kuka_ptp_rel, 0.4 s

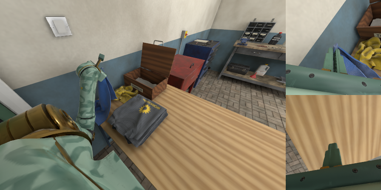R joints 63 73 -66 142 96 -103 10, 358 -274 975, 26 2 -96, 96 -1 26, 0. L joints 11 27 46 131 34 -102 -3, 363 637 1125, 55 76 -35, 36 -59 -72, 4. Torso joints 344. Base. Head 42 40. Camera 127 57 1391, 57 51 -64, 67 -74 0

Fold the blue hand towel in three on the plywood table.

L: PTP_REL {A1 0.33, A2 0.88, A3 0.03, A4 0.34, A5 0.60, A6 -0.35, A7 -0.36}
L: GRIP(2.6)
